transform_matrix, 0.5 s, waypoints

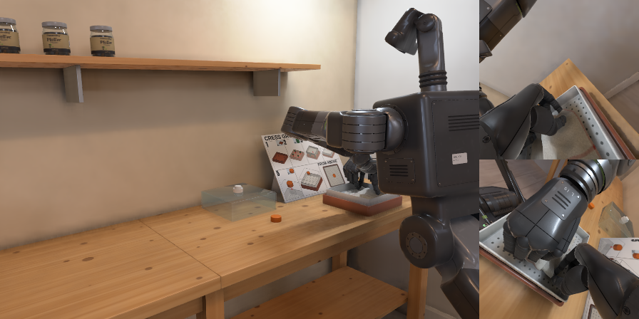R 540 -196 752, 5 -19 -98, -28 94 -20, 0, tips 15 38 123, 17 54 125, 7 45 66, -10 42 58, -22 40 54. L 447 -216 752, 8 -19 -98, -23 95 -20, 0, tips 15 -38 123, 16 -57 124, 6 -44 67, -10 -42 58, -22 -40 53. Base. Camera -650 854 1156, 90 -39 -18, -40 -92 -2
right matrix: -0.957 -0.284 0.050 0.540 -0.288 0.938 -0.194 -0.196 0.008 -0.200 -0.980 0.752; gripper: 0.000; thumb: 0.015 0.038 0.123; index: 0.017 0.054 0.125; middle: 0.007 0.045 0.066; ring: -0.010 0.042 0.058; little: -0.022 0.040 0.054
left matrix: -0.971 -0.225 0.082 0.447 -0.237 0.954 -0.185 -0.216 -0.037 -0.199 -0.979 0.752; gripper: 0.000; thumb: 0.015 -0.038 0.123; index: 0.016 -0.057 0.124; middle: 0.006 -0.044 0.067; ring: -0.010 -0.042 0.058; little: -0.022 -0.040 0.053
base: 0.000 0.000 0.000

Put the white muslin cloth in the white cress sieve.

right matrix: -0.957 -0.284 0.050 0.541 -0.288 0.938 -0.194 -0.196 0.008 -0.200 -0.980 0.755; gripper: 0.009; thumb: 0.015 0.030 0.124; index: 0.015 0.064 0.126; middle: 0.006 0.043 0.074; ring: -0.010 0.041 0.064; little: -0.021 0.039 0.059
left matrix: -0.971 -0.226 0.082 0.447 -0.237 0.954 -0.181 -0.217 -0.037 -0.195 -0.980 0.754; gripper: 0.009; thumb: 0.015 -0.029 0.124; index: 0.016 -0.064 0.125; middle: 0.006 -0.044 0.073; ring: -0.010 -0.041 0.064; little: -0.021 -0.039 0.058
base: 0.000 0.000 -0.001
